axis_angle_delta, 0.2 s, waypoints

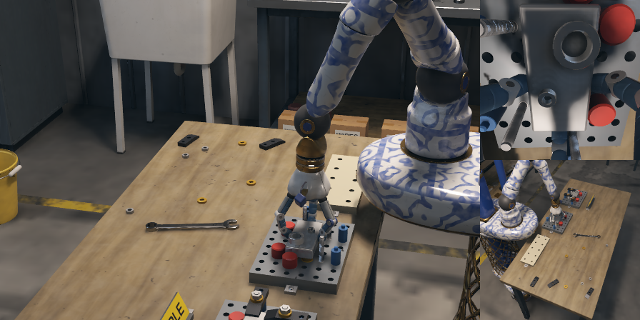R 307 244 50, 2 6 -100, 86 -50 -1, 62, tips 0 -39 143, 34 19 143, -34 19 146. Base. Camera 24 1698 944, 25 -86 -44, -96 -27 -2

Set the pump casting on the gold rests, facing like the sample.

position: 0.0 0.0 0.0; gripper: 4.9; thumb: 0.0 0.0 -0.1; index: -0.1 0.0 0.0; middle: 0.1 0.0 0.0
